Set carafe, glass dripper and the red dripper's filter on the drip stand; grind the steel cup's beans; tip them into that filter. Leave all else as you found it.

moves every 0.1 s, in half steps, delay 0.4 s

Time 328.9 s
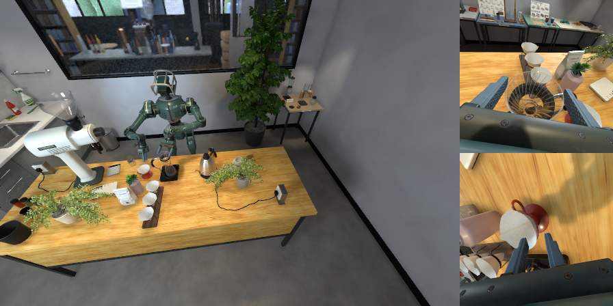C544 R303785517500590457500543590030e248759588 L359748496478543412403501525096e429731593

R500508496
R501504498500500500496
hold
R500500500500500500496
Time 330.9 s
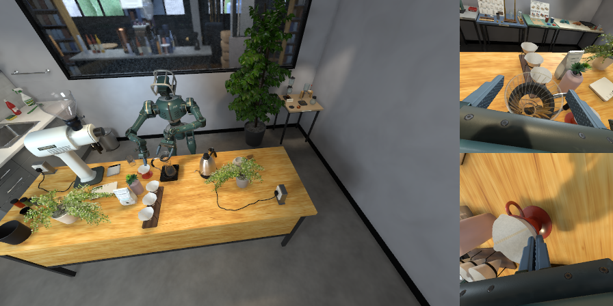C544 R303794513500590456500544590002e249762588 L359747496478543412403501525110e429731593

R501440498 L512464536
R499424497 L519460555
R501416498502500501500 L526466573499496502478
R504412500502498501500 L537484583497488501500
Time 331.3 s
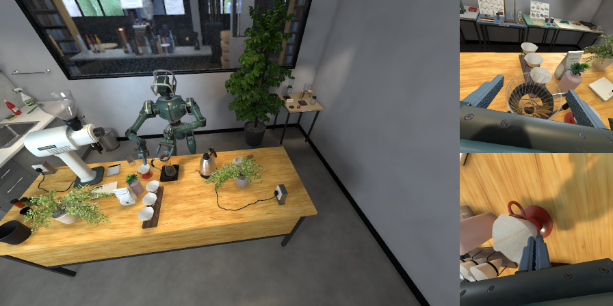C544 R302790513500590456500544590002e249761587 L360745499478543412403501525110e431730594

R511408501501496498500 L549504586496480500500
R520408500501492498500 L559526582496474500500
R532406502500486500500 L566542576495468502500
R542406504500482500500 L569552571493466501500
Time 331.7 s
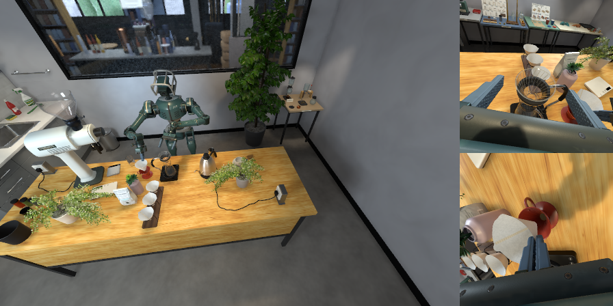C544 R303772513500590457499543590002e251753583 L366738513481542411402500521101e441728599

R548406505500480500500e528432478 L570560569494466499500
R553408504500480500500e526420481 L569564565496468500500
R557410504498480499500e530418483 L569566565496468500500
R565416503499478497500e544424485 L568570562496468498500
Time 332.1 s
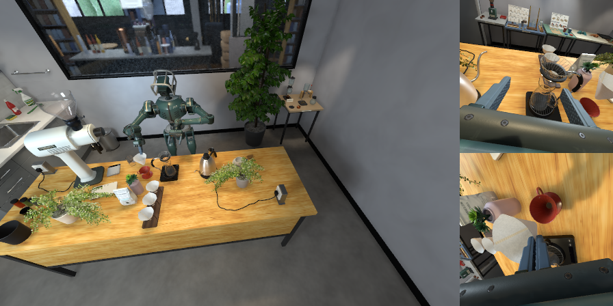C544 R309752513505590458490543590002e257743577 L379746530500537407400500499088e450733607

R570420501501478498500 L568570562496468498500
R578428498500478500500 L568570562495470498500
R587438498498478499500 L567570561495472498500
R588452496498478499500 L567570561496472498500
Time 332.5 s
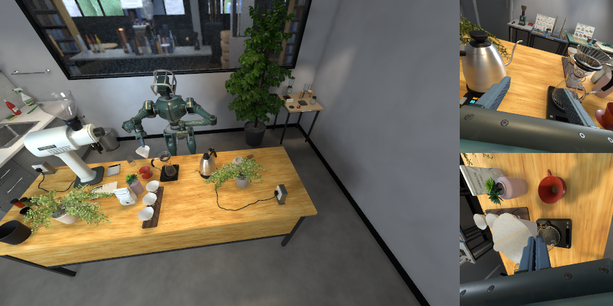C544 R320734514510590458478543588002e262730574 L392758543520534408402500479088e454739612

R585466493498480499500 L566568563496470498500
R570480492498486499500 L565568565496470498500e512530532
R549490494498492499500 L567566566496472498500e513524534
R527496495498496499500 L564562562497474497500
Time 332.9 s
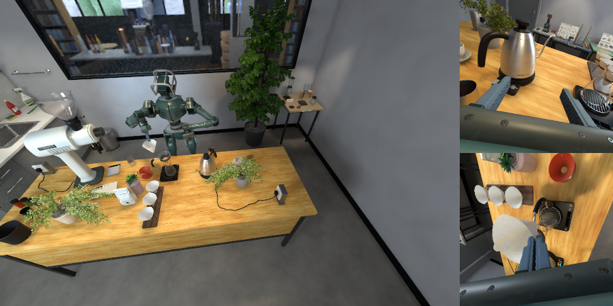C544 R340718514519590461462543582002e281714572 L409775558542530414410500456088e459749621

R508498497500498500500 L559556560497474497500e510534546
L546544548499480497500e506540553
L532530532500486500500e505532546
L517516516500492500500e502518525
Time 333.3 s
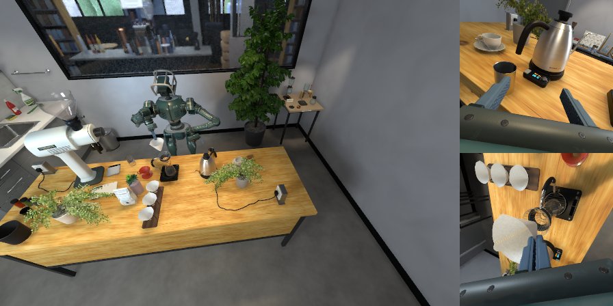C544 R351715513522590462456543578002e292709574 L423789572560526424421499438088e462755629

L506506505
hold
hold
R502502501
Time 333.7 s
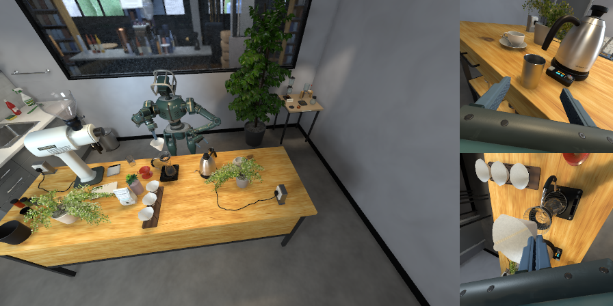C544 R351715513522590463455543578002e292709574 L431796580568525431429499430088e463761639

R503510499 L507504494
R506522496 L516510483
R511542494 L531516470
R514560493 L545520459
R511570494 L552524453
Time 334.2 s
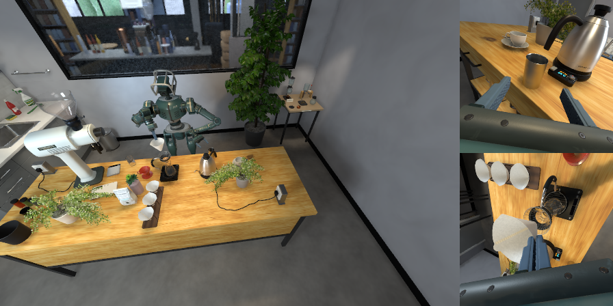C544 R351716513522590463456543578002e292709574 L431796580568525431429500429088e463762639

R509572495498500499500 L553524452500500500500
R505568498 L547518455
R502560501 L539514463
R500546500 L532510468
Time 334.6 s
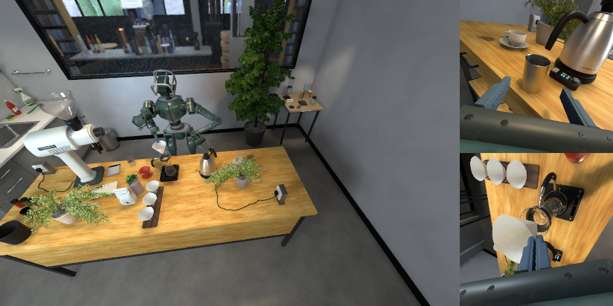C544 R354726512522590463456543578002e291718572 L439800572568525431429500429088e465758641

R500534500e487514499 L527506475500500500460
R499520502e489506499 L519504482500500500460
R499510502 L509502489500500500460
R500506500 L504500495500500500460
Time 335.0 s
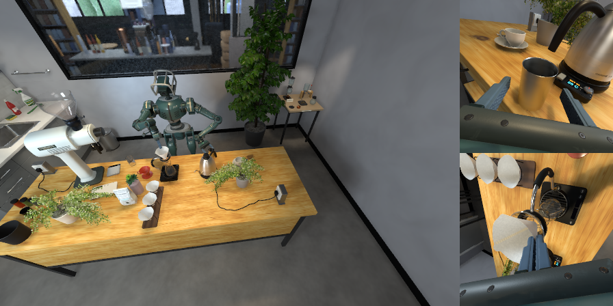C544 R355740511522590462456544578002e288727571 L449804563569525431429500429088e466757641

L503500499500500500460
L500500500500500500460
L500500500500500500490
L500500500500500500490
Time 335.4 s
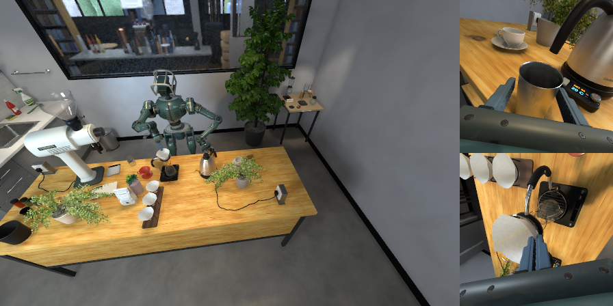C544 R355744511522590462456544578002e286728571 L452805560568525431429500429067e466756640

L500500500500500500490
hold
hold
hold
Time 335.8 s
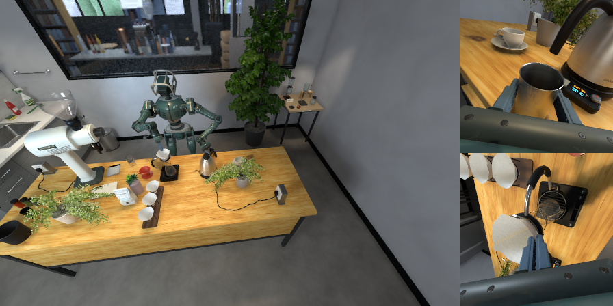C544 R355744511522590462456544578002e286728571 L452805560569525431429500429057e466756641

hold
R499500502502500501518
hold
hold
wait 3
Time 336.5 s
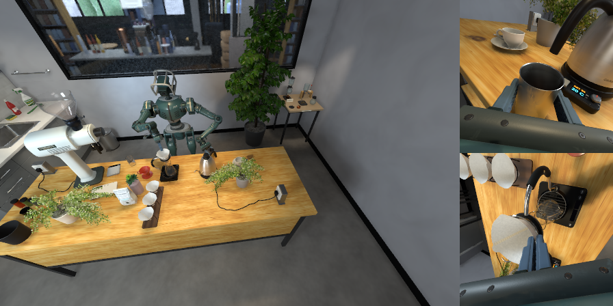C544 R354744511522590462456544578011e287728571 L452805560569525431429500429057e466756641

R499496502 L499496502
R498488505 L497488503
R493472510498498499500 L497472503
R490454517 L493452506
R485448524496496500480 L489434506
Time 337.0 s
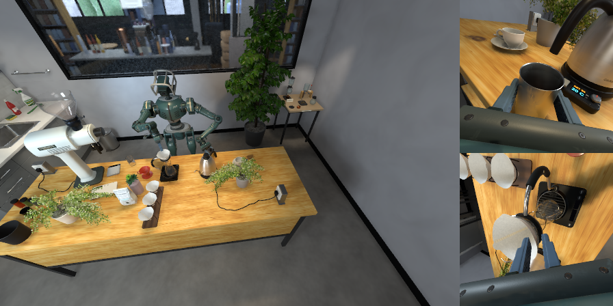C544 R354744511522590463456543578020e287728571 L452805560568525431429500429057e466756641

R480452524487490499500 L487420505
R477468520478484501500 L484410501
R475486517466476502500 L483402499501502498500e510464498
R472504518458470505500 L482400496e511464496
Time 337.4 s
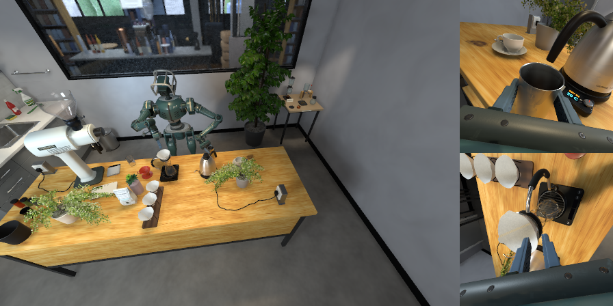C544 R353737514523590462455545577019e285725571 L451797561568525431429500429057e467754642

R470516517455468508500 L482398496498504499500e503466493
R468526516455468512500 L477398496498504499500
R469532515453470516500 L477398494500506500500
R469536515452472518500 L475400493500508500500
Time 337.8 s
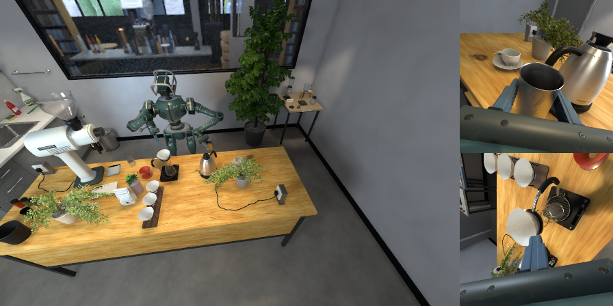C544 R348731519528580448444558559000e275727572 L448777561568525431429500430057e470747642

R467540514453474520500 L475400493498510499500
R467544514454476523500 L470400493499512497500
R468546512453478525500 L468402494501514498500
R471546511453478527500 L466404498500516500500
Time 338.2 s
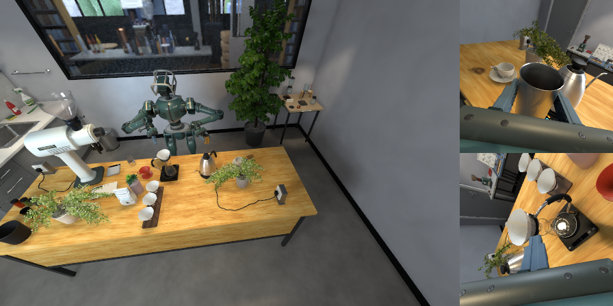C544 R340738522536559428427566517000e253738578 L442752560565525428426500433057e470739640

R473546512454480528500 L462404502498520499500
R475542511455482530500 L457404507498522499500
R479538508455484532500 L455406512500526500500
R482534505455486530500 L453410520500528500500
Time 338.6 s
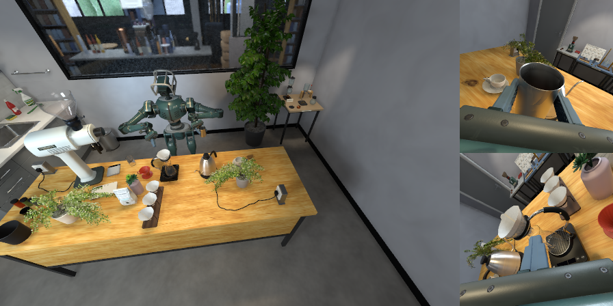C544 R334747525540541418417554486000e242744585 L436733559558525423420501440057e470734637

R485528504460488530500 L454412529500530500500e500462504
R488518503467492524500 L453414536500530500500e501460507
R493510501477494516500 L452418542500530500500
R497506501488496508500 L456424544500528500500
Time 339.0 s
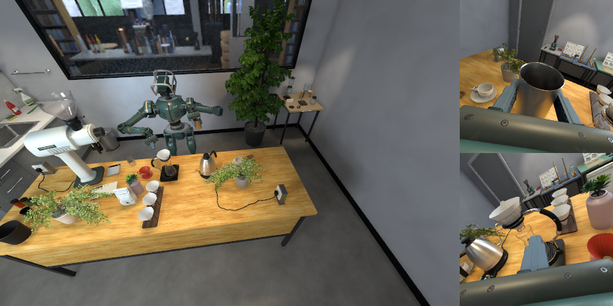C544 R329756527544521413411524461000e232749595 L427712561543525413410500456057e469727634

L460432543500526500500
L467446538498520499500
L479462526498514499500
L487480514500508500500
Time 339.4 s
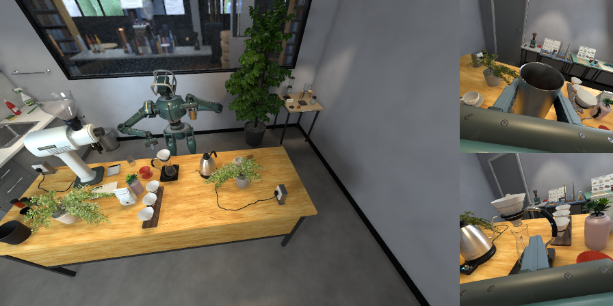C544 R327759527547509412412501453000e229753600 L416694569522525406403500477057e468718634

L496492505
hold
R500500500499500502500
hold
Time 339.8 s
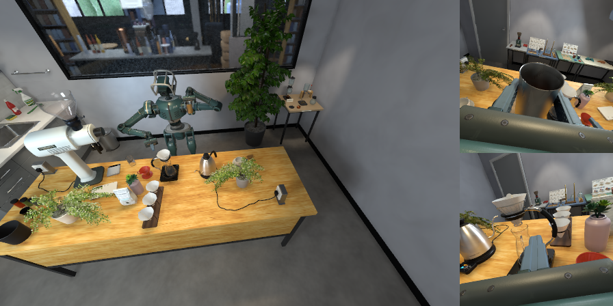C544 R327759527548508412412501452000e229753600 L410683577509525404400501491057e467712634

hold
hold
B501497499
B501494497
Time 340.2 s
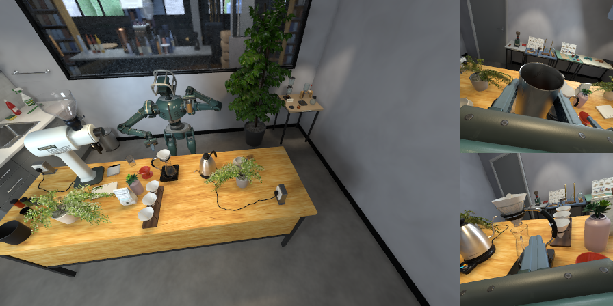C544 R327759527548508412412500452000e229753600 L410683577509525404400500491057e467712634

B502491495
B502489493
B503486492
B503483491
R498500499 B504480489
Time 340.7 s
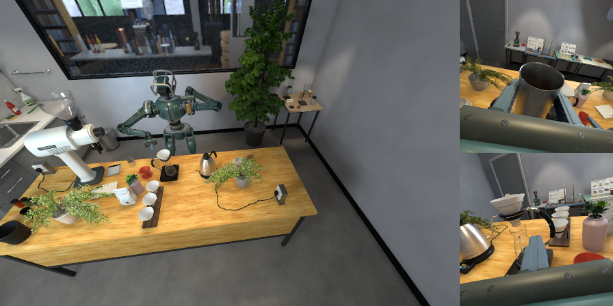C544 R323759527547508412412500453000e226753600 L407683576508525403400500492057e465712632

B504477487
B505475486
B505473486
B506471485
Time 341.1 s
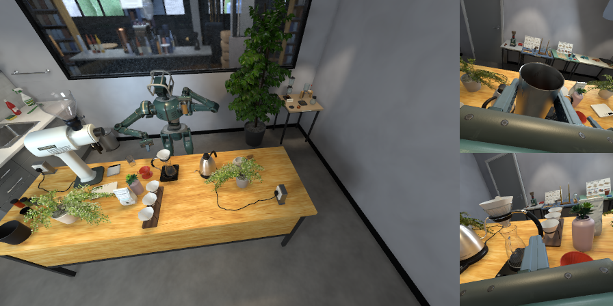C544 R313759525544508411410500456000e217753601 L398683571505525403400500495057e456712626

B506469483
B506467482
B507466481
B507464480
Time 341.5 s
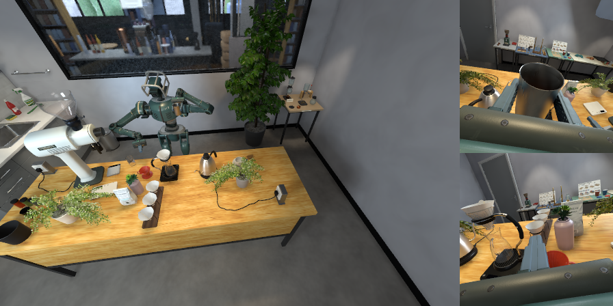C544 R295759522540508409409500459000e203753603 L382683565501525403400500499057e443712617

B507463480
B507462479
B507461479
B507461478
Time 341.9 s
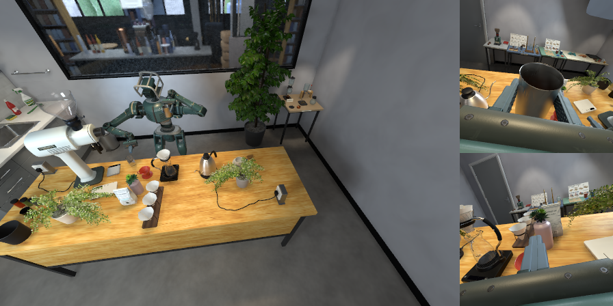C544 R272759520535508407406500465000e185753606 L361683558495525403400500505057e425712606

B507461478
B508461478
B508460479
B507461479
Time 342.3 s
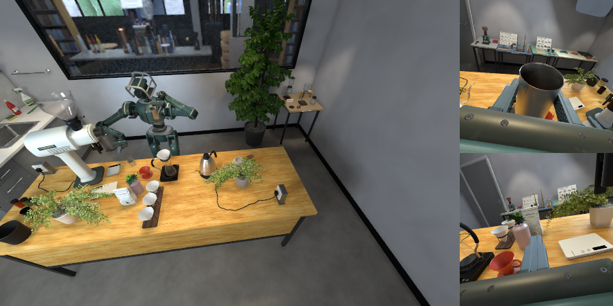C544 R246759520529508405404500471000e165753611 L338683552489525404401500511057e405712596

B507462479
B507463479
B507463480
B507464481
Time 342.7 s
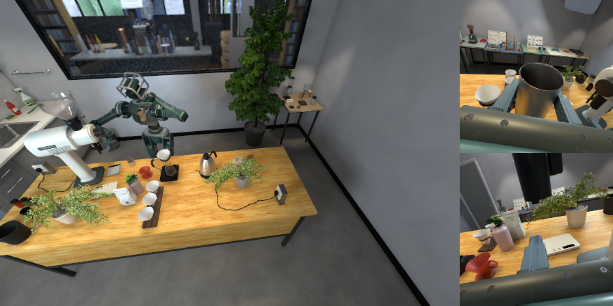C544 R219759521523509403403500477000e144753617 L313683547483525405402500518057e383712586

B506466482
B506468482
L502500501 B506470483
B506472485
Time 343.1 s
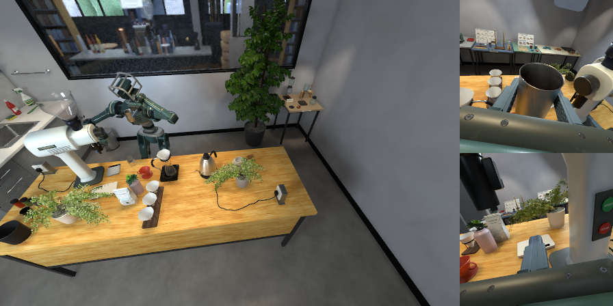C544 R198759523517509402402500483000e130753623 L293683544478525406403500523057e367712581

B505474486
B504476487
B504479488
B504482490
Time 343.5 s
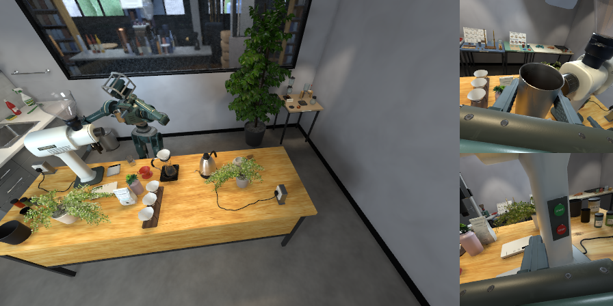C544 R175759527512508401401500488000e111753631 L270683542472525407404500529057e345712574

B503484491
B503487493
B502490494
B501493496
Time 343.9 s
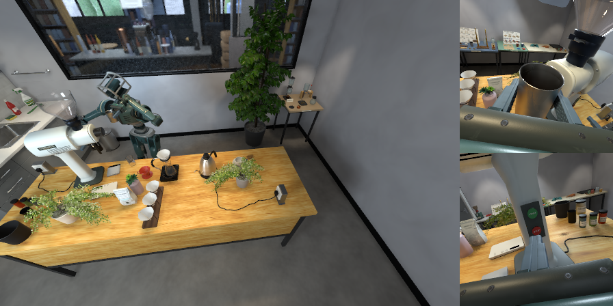C544 R160759530508508401400500492000e101753636 L257683542469525408405501532057e332712570

B501495498
hold
hold
hold
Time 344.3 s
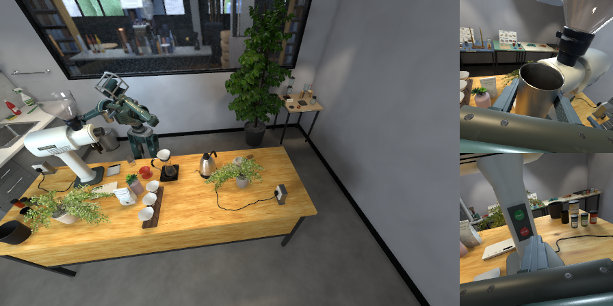C544 R154759532506508401400500494000e096753639 L250683542467525409406501534057e326712569

hold
hold
hold
hold
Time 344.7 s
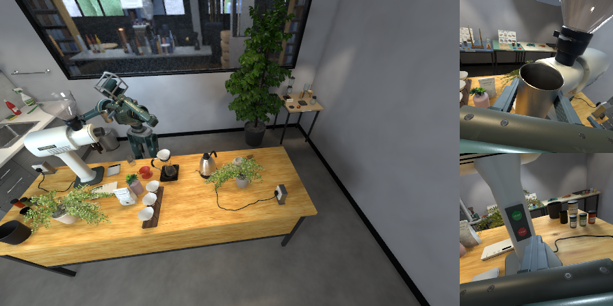C544 R153759532506508401400500494000e095753639 L249683542467525409406500534057e325712569

R500498500 L500498500
R503492499 L497486503499500502500
R507484499 L491470505497500503500
R510480498 L484446506496500505500
R508480497498500499500 L478422510495502506500e470444497
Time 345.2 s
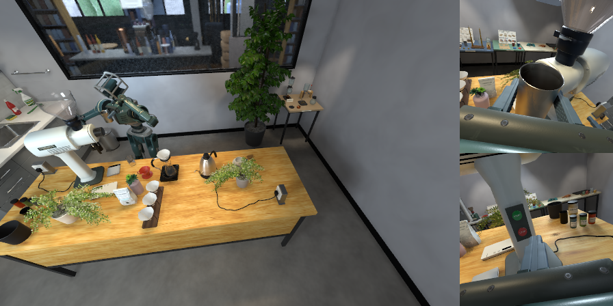C544 R153759532506508401400500494000e095753639 L249683542467525409406500534057e325712569

L474406513492502507500e468436503
R502496501 L474396514491502509500e459438499
L470394513491504511500
L471396511491506511500
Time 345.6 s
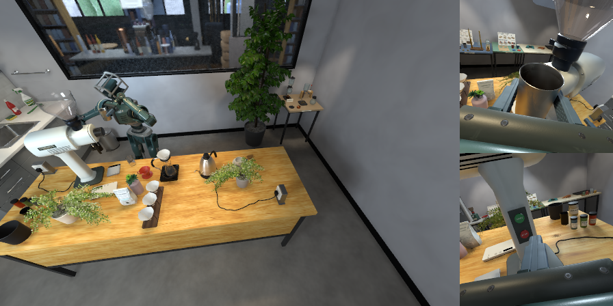C544 R154756532506508401400500494000e095752637 L247674543466522409406499535057e319704567

L471396511491508511500
L471394511491508511500
L470394508490510513500
L467394505490510513500
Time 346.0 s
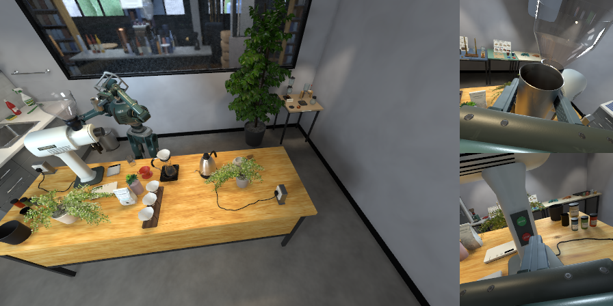C544 R155755532506508400400500494000e095752637 L241652545463515408407494537057e310691567

L468394498489512515500
L466396493489516515500
L466404487491518516500
L470416484492518514500
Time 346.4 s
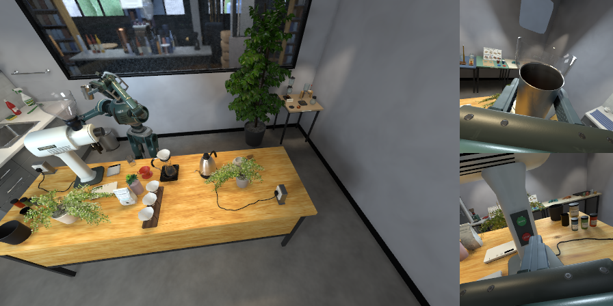C544 R155755532506508400400500494000e095752637 L234629547456506411411489544057e299681570

L476438485492514512500
L485462489496510509500
L494482493
hold
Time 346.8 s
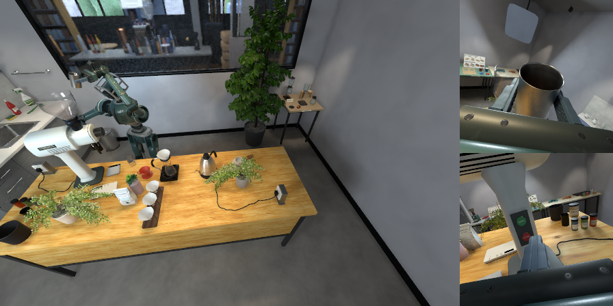C544 R155755532506508400400500494000e095752637 L227607545445495416418483554057e290674573

hold
hold
hold
L491496491502500505500
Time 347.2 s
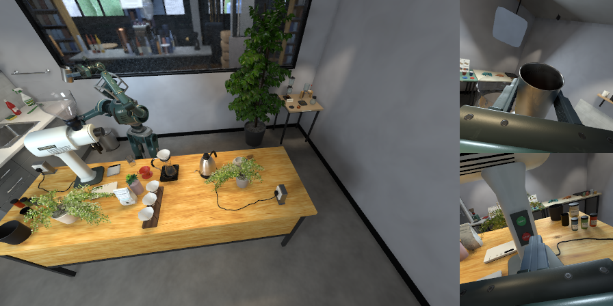C544 R155755531506508400400500494000e095752637 L224600543441490420422480560057e287673573

L480492482507502514500
L461484465512504527500
L446478449517506536500
L436474442518508543500
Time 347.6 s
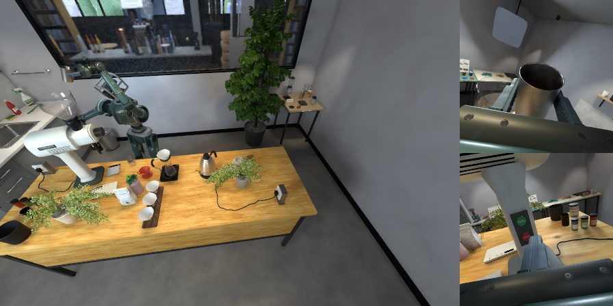C544 R155755532506508400400500494000e095752637 L224600543441490420422480560057e287673573

L438472443520508547500
L451478453524510548500
L468484470529510548500
L485492484531510547500
